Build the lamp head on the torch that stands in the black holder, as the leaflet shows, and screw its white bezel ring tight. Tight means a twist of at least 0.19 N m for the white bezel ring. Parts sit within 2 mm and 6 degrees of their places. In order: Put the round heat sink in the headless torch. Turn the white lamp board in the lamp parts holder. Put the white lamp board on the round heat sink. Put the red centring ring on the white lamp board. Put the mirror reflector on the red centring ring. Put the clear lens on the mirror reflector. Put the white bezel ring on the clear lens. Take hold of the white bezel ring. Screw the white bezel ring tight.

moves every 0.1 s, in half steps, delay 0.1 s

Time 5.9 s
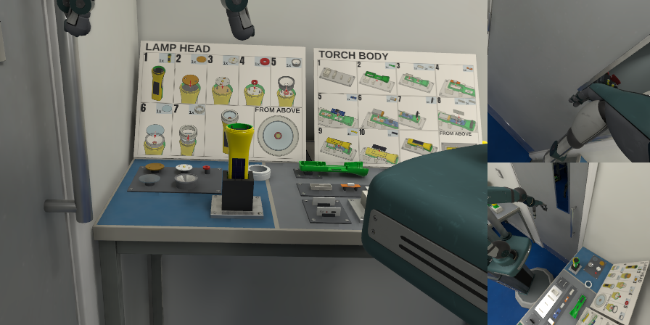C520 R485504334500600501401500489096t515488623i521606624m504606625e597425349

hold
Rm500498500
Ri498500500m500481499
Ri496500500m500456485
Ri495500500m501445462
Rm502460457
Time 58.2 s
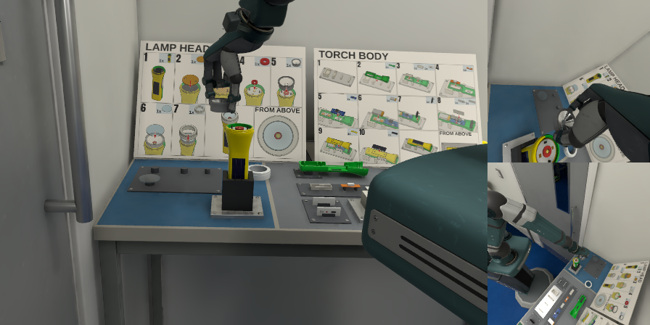C520 R494544444500600500436500577024t515519625i515573626m506543569e555432376

R537504470t499503499i501496499
R523504480
R511502491500500500500
hold
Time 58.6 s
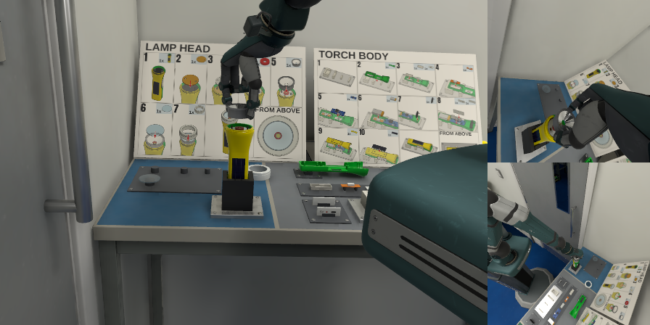C520 R500545439500600500437500577024t515519624i515573625m506543569e560429371

hold
hold
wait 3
R500510500
R500520500
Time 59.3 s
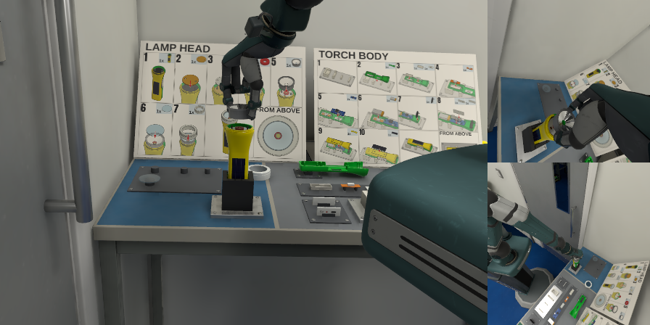C520 R500545439500600500437500578024t514519624i515573625m506543569e560429371

R499522502
R499516502
R500510500t501504500
R501508498
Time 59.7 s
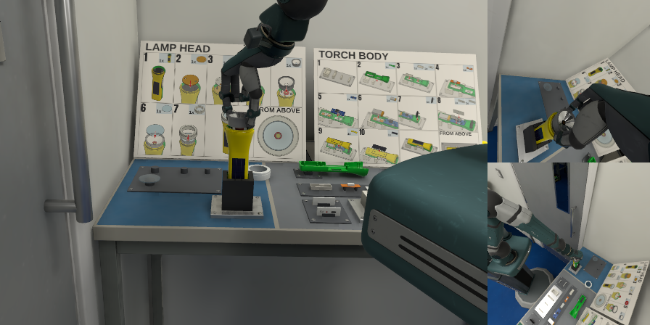C520 R500549439500600500437500578024t514519624i515573625m506543569e558430373

hold
R500502500
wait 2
Rt501503500i500498500
Rt500501500i500499500
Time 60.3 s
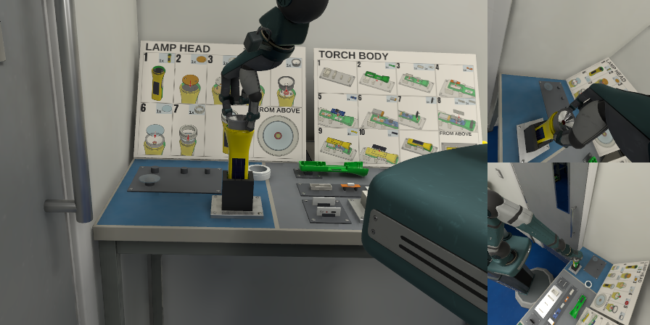C520 R500550439500600500437500578024t515519624i515573625m506543569e558431374

Rt500499500i500501500
Rt500497500i500503500
Rt500495500i500505500
Rt500493500i500508500m500500503
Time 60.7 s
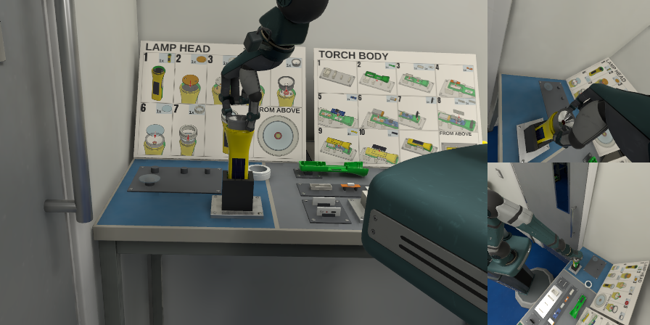C520 R500550439500600500437500578026t515518624i515574625m506543569e558431374

Rt500495500i500506500m500500504
Rm500500504
Rm500500503
hold
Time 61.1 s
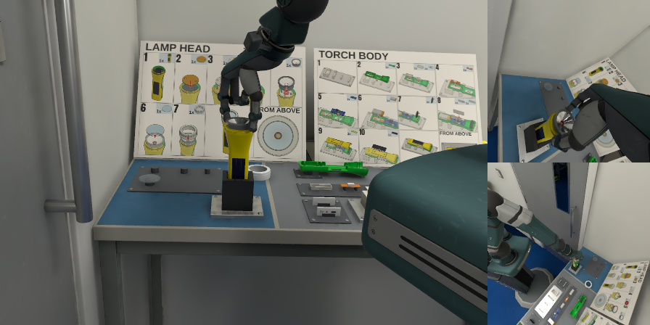C520 R500550439500600500437500578036t515512624i515582625m506543572e558431374

R500498500
R500492500
R500484500
R500474500
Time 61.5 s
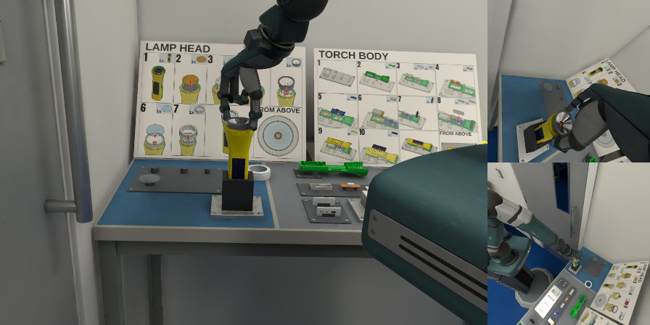C520 R500548439500600500437500578036t515511624i515582625m506543574e558430374

R500464500
R500456500
R502458501
R502472501
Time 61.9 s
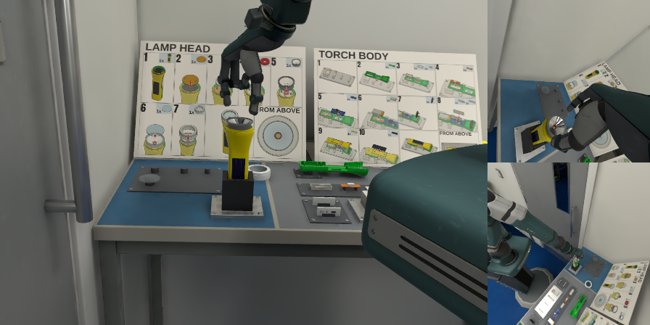C520 R500541439500600500437500578036t515511624i515582625m506543574e561428370

hold
hold
hold
R500500500
hold
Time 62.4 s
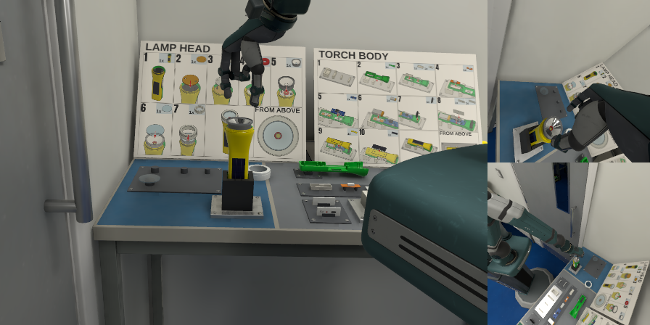C520 R500538439500600500437500578036t515511624i515582625m506543574e563427368

hold
Ri500502500
R500500500t500495501i500507501
Rt500486501i500515501
Rt500481499i500518499
Rt500483497i500515497
hold
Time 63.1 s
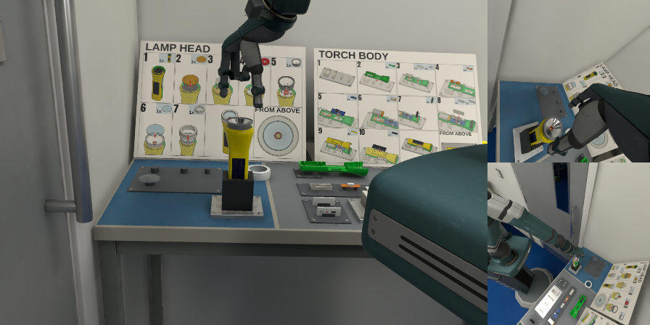C520 R500539439500600500437500578057t515498625i515598626m506543574e563427368

hold
hold
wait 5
R497500501t500502501i500499500
R482500509t500516501i500489502
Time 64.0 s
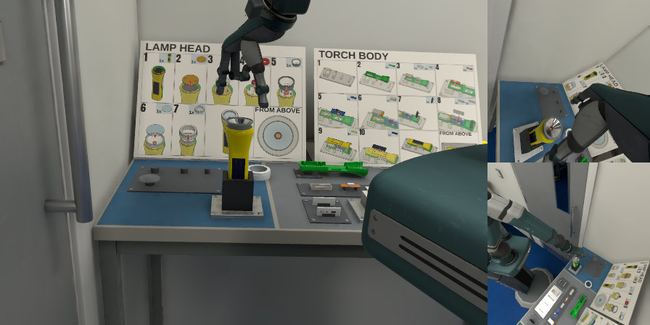C520 R500539439500600500437500578071t515488623i515606624m506543574e563427368

R464502520497500501500t500518497i500488501
R446502530t500515495i500485496
R430502538499498504500t501511488i500488490
R418504542499498504500t501510487i501487485
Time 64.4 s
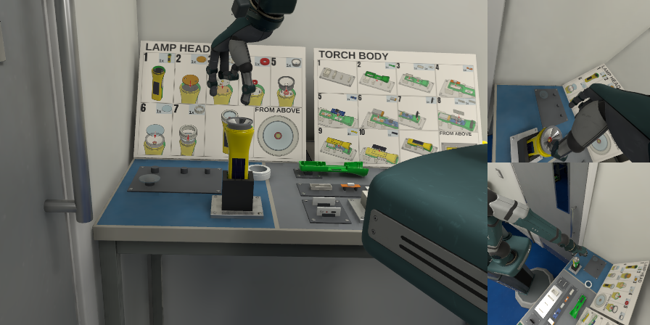C520 R494539442499600499437501577046t515506621i515591624m506543574e559430372

R413510547498500506500t500505498i500496498
R413526547t500501498i500499495
R418546544498502506500t498501496i500498494
R429568535t501501494
